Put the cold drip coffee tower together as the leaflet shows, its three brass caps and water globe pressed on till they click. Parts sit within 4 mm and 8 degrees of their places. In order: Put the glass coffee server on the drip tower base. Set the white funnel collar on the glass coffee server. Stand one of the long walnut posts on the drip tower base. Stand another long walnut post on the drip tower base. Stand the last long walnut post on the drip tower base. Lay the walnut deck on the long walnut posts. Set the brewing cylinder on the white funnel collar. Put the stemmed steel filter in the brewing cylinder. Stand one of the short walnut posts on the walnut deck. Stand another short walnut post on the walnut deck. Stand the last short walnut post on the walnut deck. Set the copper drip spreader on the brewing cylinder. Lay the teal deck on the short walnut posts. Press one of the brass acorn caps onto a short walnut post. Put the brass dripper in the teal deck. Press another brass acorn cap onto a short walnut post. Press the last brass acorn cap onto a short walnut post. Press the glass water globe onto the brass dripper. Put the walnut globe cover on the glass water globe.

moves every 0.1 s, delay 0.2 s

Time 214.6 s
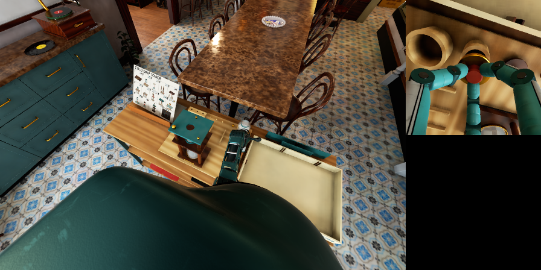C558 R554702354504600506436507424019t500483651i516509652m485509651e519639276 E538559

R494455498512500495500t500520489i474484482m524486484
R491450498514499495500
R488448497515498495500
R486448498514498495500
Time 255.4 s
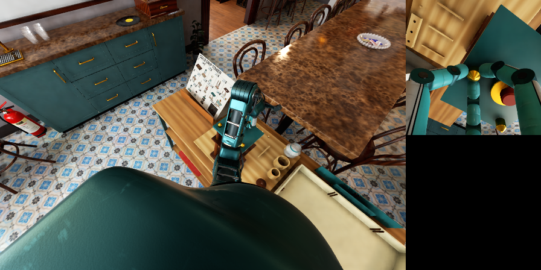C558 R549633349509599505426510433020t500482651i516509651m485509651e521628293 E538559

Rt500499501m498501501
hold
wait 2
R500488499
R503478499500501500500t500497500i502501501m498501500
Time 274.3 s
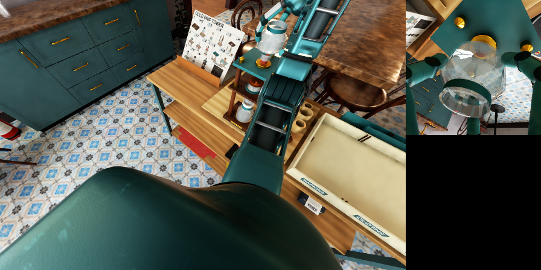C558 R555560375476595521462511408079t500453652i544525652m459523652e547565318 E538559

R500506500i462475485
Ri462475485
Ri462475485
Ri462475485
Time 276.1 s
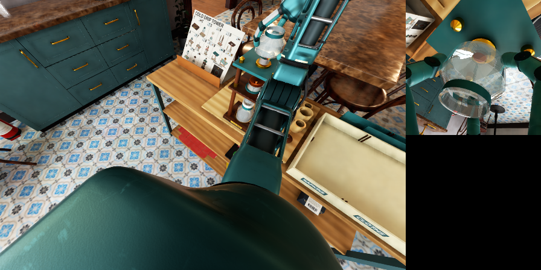C558 R555563375476595521462510408079t500453652i543525652m460523652e547568318 E538559

hold
hold
hold
R500501500
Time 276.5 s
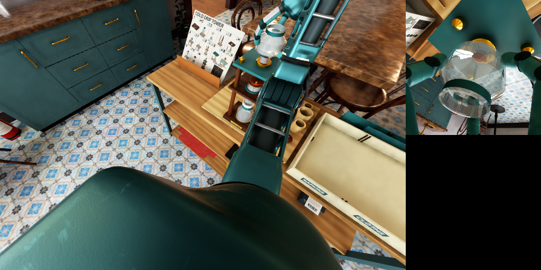C558 R555562375476595521462511408079t500453652i543525652m460523652e547567318 E538559

R500504499t500523495i469482491m529483491
R500504499t500508499i489494499m510494499
Rt500499500i501500500m500500501
Rt500499500m499500500
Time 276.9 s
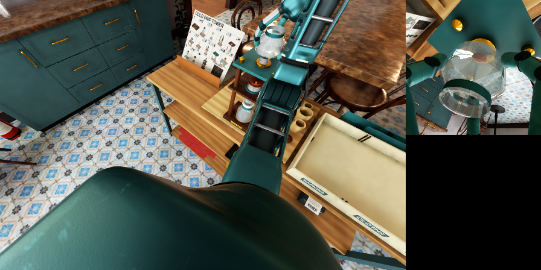C558 R555563375476595521462511408080t500453652i544525652m459523652e547568318 E538559

Rt500499500i501500500m499501500
Rt500498500i501501500
Rt500495500i504502500m495503500
Rt500492500i507504500m492505500
Rt500494500i504502500m494504500
Rt500498500i501500500
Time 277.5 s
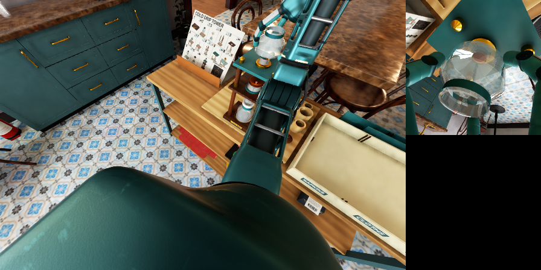C558 R555563375476595521462511408088t500448652i547527652m456525652e547568318 E538559

hold
hold
R499488500
R500477500
R500468500
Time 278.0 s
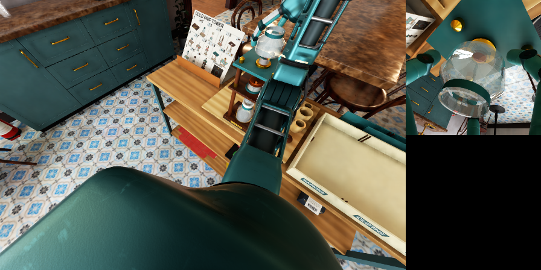C558 R555563375476595521462511408098t500443652i550529652m450529653e547568318 E538559

R500467499
R503467497501501499500
R509472494502503499500t500503500i497498500m502499500
R522485486504508497500t500509500i492496500m507496500
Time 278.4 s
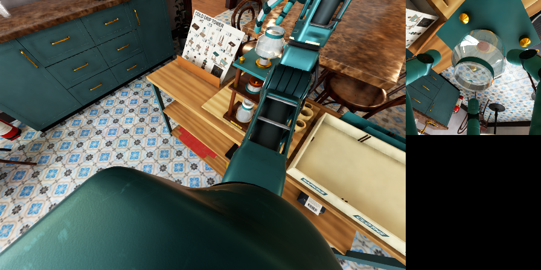C558 R555552375476595521462511408098t500443652i550529652m450529653e547557318 E538559

R534499478506512496500t500512500i489494500m510494500
R540514474507514495500t500512500i489494500m510494500
R540523474506515495500t500511500i490494500m510494500
R537531475504515495500t500511500i490494500m510494500
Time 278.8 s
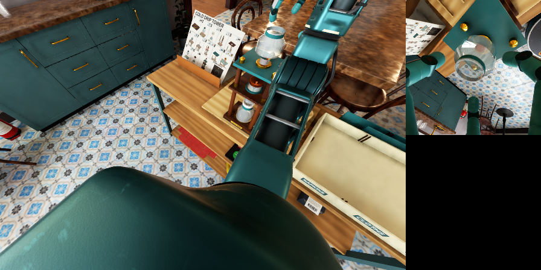C558 R563545370482594528453517413083t500451652i543525652m456525653e552554316 E538559

R533535478503515495500t500512500i490494500m511494500
R530540480502514496500t500512500i490494500m511494500
R528543482501514497500t500510500i490494500m511494500
R525545484500514497500t500507498i491495497m510494497
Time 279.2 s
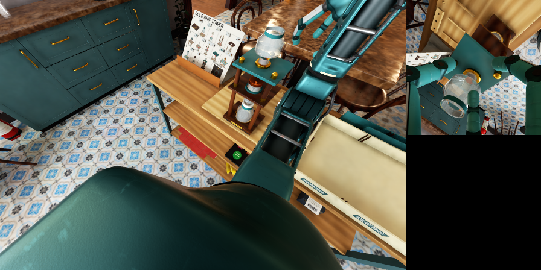C558 R579557360496593538438527427054t500466652i531518652m468518653e559571310 E538559

R523547486499514498500t500501500i499500500m501499500
R520548487497513499500t500502499i497498499m503498499
R519549488496513500500t500512496i485492494m515491493
R517550490495512501500t500500501i500500501m500500501
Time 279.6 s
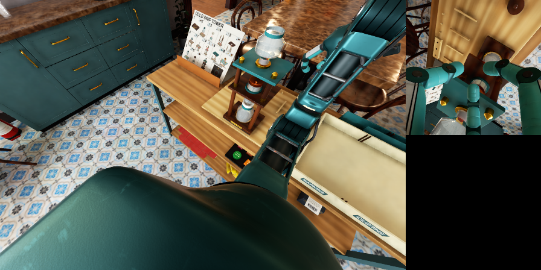C558 R590575353507592538425531441032t500476651i521512651m479512651e559590304 E538559

R516551491495512502500t500502500i497498499m503498499
R514551492494511502500t500493503i507504504m492504504
R512552493493511503500t500496501
R510553494491510504500
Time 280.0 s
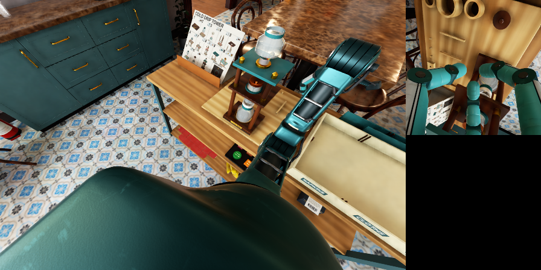C558 R598596349512594531416526453022t500479651i517510650m484509650e556604299 E538559

R509553495491509505500
R509553496490508505500
R508552497490507505500
R506549498491506505500
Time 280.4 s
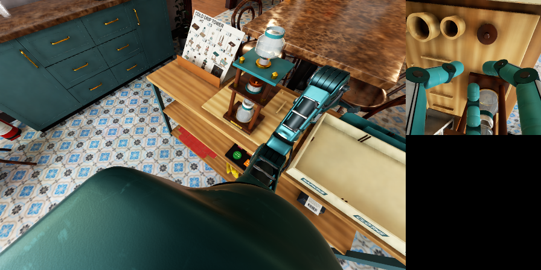C558 R602618346510598518408516464031t500476652i520512653m479512653e552613294 E538559

R504544498492505505500
R502535499494503504500
R501524500496502503500
R500513500
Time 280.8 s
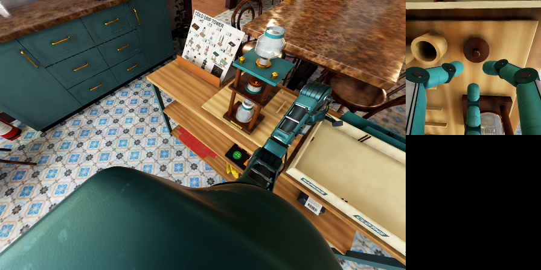C558 R605639344503600504404504471031t500476652i521512653m479512653e550615293 E538559

hold
hold
hold
R500507500
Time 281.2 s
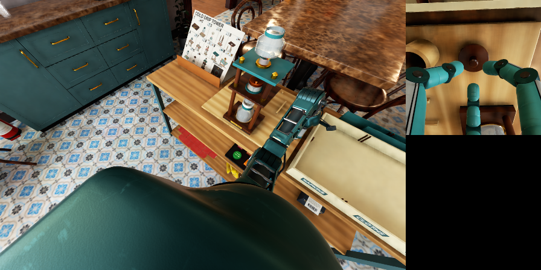C558 R605646344500600500404500472031t500476652i521512653m479512653e550616293 E538559

R500515500
R500520499
R500519500
R500516500
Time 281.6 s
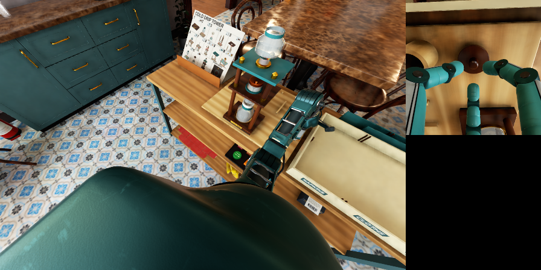C558 R605648344500600500404500472031t500476652i521512653m479512653e549617292 E538559

R500513500
R500507500
R500503500
hold
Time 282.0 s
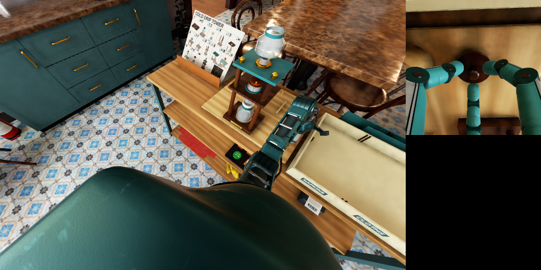C558 R605655344500600500404500472031t500476652i521512653m479512653e548619291 E538559

Rt500504500i495497500m505497500
hold
Rt500504501i495497500m505497500
Rt500504501i495497500m505497500
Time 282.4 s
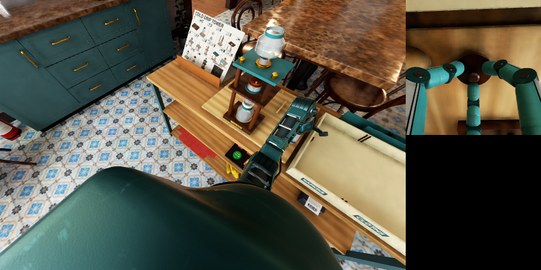C558 R605656344500600500404500472027t500478652i518511653m481511653e548619291 E538559

Rt500505500i495497500m505497500
Rt500506500i495497500m505497500
Rt500506499i494497499m505497499
Rt500501500i497498499m502499499
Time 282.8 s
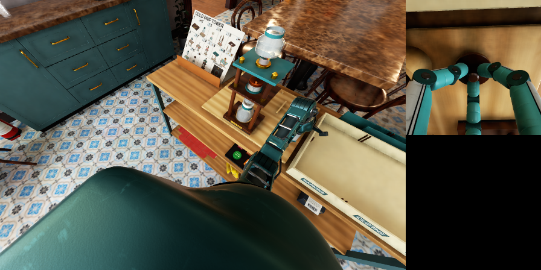C558 R605656344500600500404500472015t500483653i513508653m487508653e548619291 E538559

Rt500508495i489493493m511494493
Rt500515492i480489487m520489487
Rt500520488i475486481m525486482
Rt500519489i476486482m524486483
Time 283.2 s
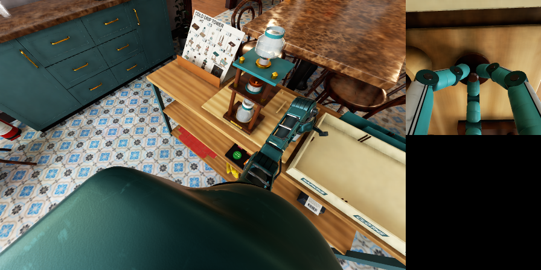C558 R605656344500600500404500472011t500485652i511507653m488507653e548619291 E538559

Ri476486483
Rt500518490
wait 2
R500488500
R500475501
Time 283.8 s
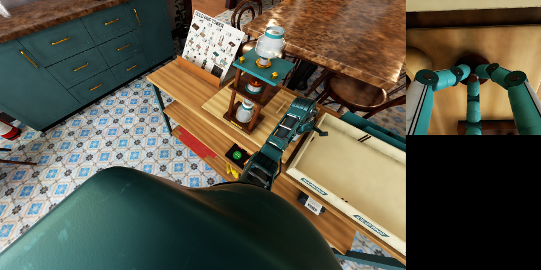C558 R605656344500600500404500472009t500486652i511506652m489506652e548619291 E538559

R500463503
R500456505
R500449507
R499447508
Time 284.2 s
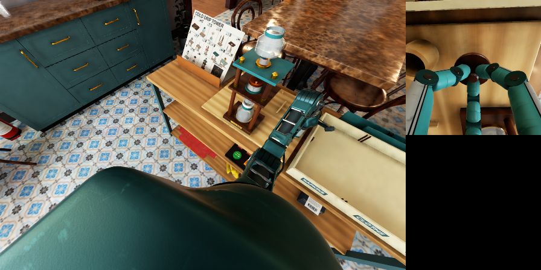C558 R605645345500600500404501472009t500486652i511506652m489506652e549616293 E538559

R497446509
R496446509
R494446510
R493447510499499500500
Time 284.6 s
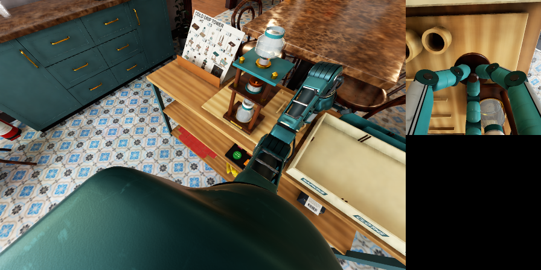C558 R604623348500600501404501472009t500486652i511506652m489506652e553605300 E538559

R492447511
R490448511500499501500
R488448512500499501500
R487449511500498500500
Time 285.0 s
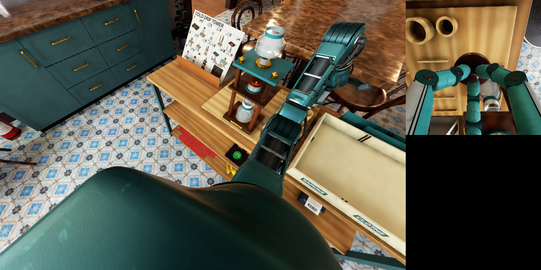C558 R601601352500600500404500471009t500486652i511506652m489506652e556590307 E538559

R485449512
R483450513500498500500
R480450514500497500500
R478452514500496500500
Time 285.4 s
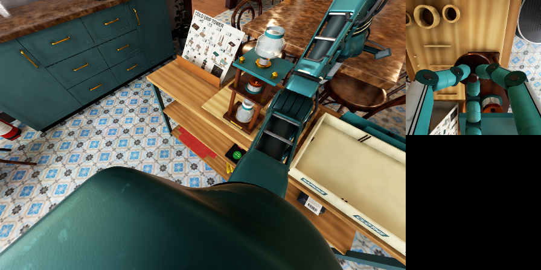C558 R596580357500600500405500469009t500486652i511506652m489506652e554572313 E538559

R475453514501496500500
R472455515501496500500
R469458516500495500500
R466461516500494500500
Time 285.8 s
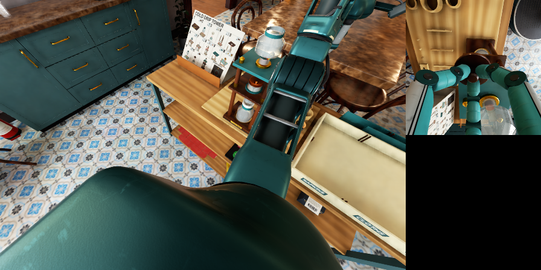C558 R586560363500600500407500464009t500486652i511506652m489506652e549553317 E538559

R461466516501493500500
R458471517501493500500
R458480516500492500500
R461489514500492500500
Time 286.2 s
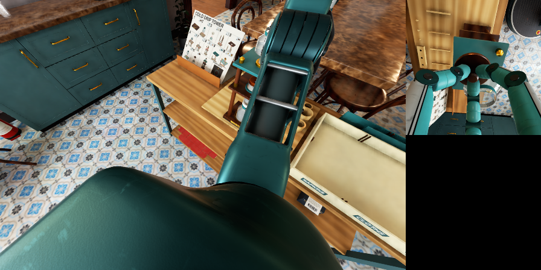C558 R571545370500600500410500456009t500486652i511506652m489506652e539534318 E538559

R470500511500494500500
R479506508501496500500
R490507504
hold
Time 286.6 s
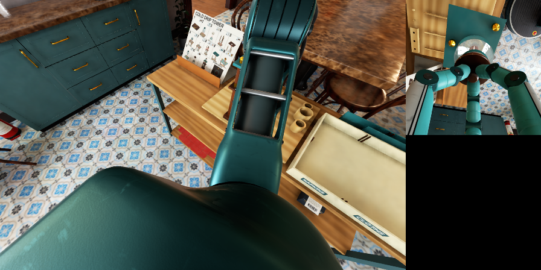C558 R556541375500600500415500448009t500486652i511506652m489506652e529527319 E538559

hold
hold
R500499499
R500500500499500500500
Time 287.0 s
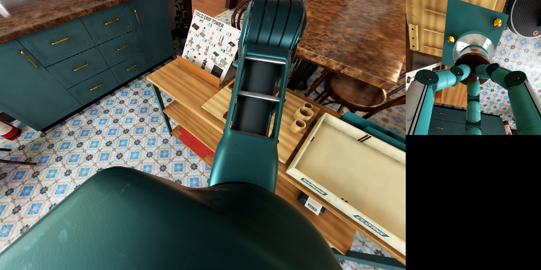C558 R555542376500600501415501447009t500486652i511506652m489506652e528531320 E538559

R500504499
R500508498
R500510498500500501500
R500509499
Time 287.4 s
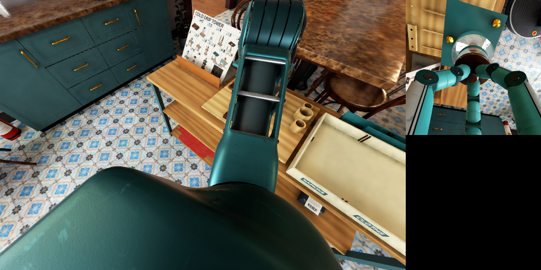C558 R555543375500600500415500447009t500486652i511506652m489506652e528531321 E538559

R500508500
R500507500
R500504499
hold
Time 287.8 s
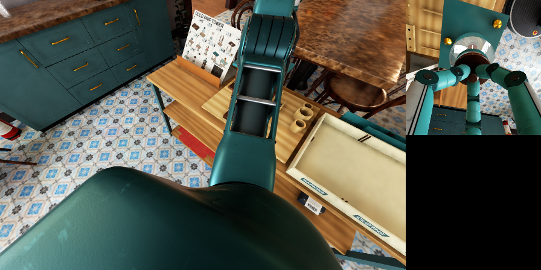C558 R555547375499600500415499447009t500486652i511506652m489506652e529537322 E538559

hold
R500500500
Rt500514493i482490489m518489489
Rt500505498i493496497m506496497
R500499500t500499500i501500500m499500500
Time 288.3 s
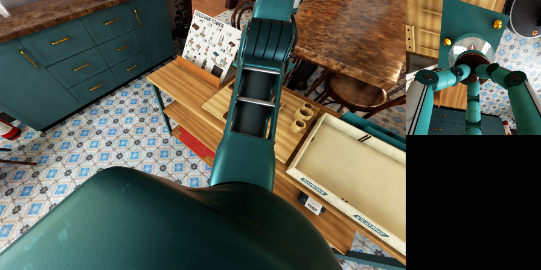C558 R555548375499600500415499447009t500486652i511506652m489506652e529539323 E538559

Rt500499500
Rt500499499i501501499m499501499
Rt500498499i501501499m498501499
Rt500495500i506503500m495503500
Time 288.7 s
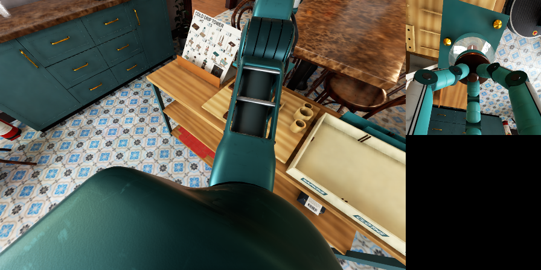C558 R555548375499600500415499447014t500484653i513507653m487507653e529538323 E538559

Rt500492500i508504500m493504500
Rt500495500
Rt500498500i503502500m497502500
hold
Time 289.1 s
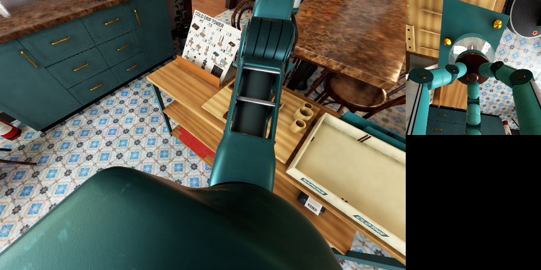C558 R555548375499600500415499447024t500479652i517510652m483510652e529538323 E538559

hold
R500499500
hold
R500498500
R500498500
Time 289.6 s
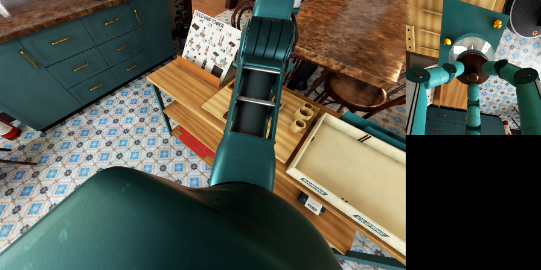C558 R555547375499600500415499447030t500477652i520512652m480512652e529538322 E538559

R500497500
hold
hold
hold
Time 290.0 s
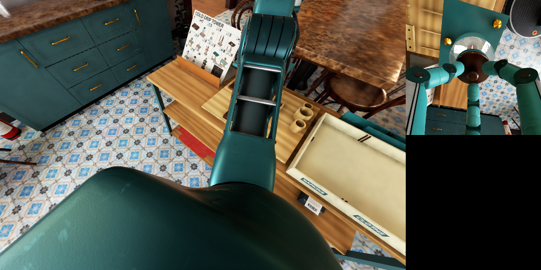C558 R555547375499600500415499447030t500477652i520512652m480512652e529537322 E538559

R500489500
R500478500
R500472498505500498500
R499472497509500497500t500497500i503502500m497502500
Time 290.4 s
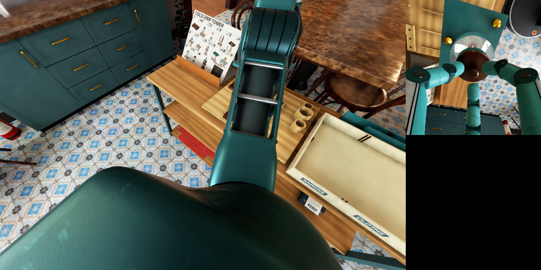C558 R555544375499600500415499447030t500477652i520512652m480512652e528535321 E538559

R499477499509500496500t500491500i508505500m492505500
R500482501507500497500t500486500i512507500m488507500
R500490501504500499500i510506500
R501496500502500500500
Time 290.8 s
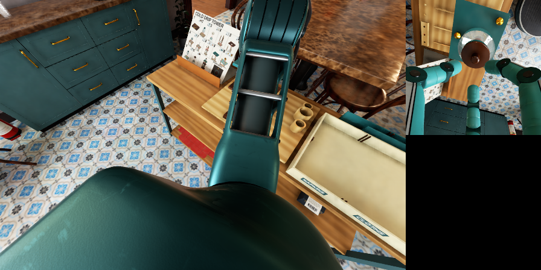C558 R554533375504599510416508447042t500470652i525514652m475514652e528529320 E538559

hold
hold
hold
hold
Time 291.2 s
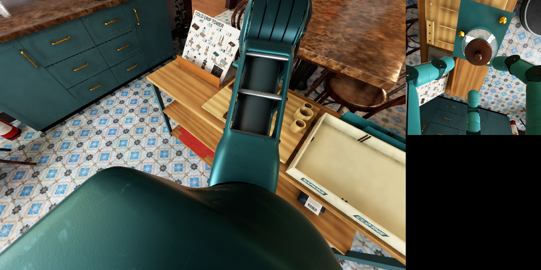C558 R555532375504599513416510447059t500462652i533519652m467519652e528529320 E538559

R499498499
R500493499e499493500
R500485500e500485500
R500478500e500477500
R500472500e499471497
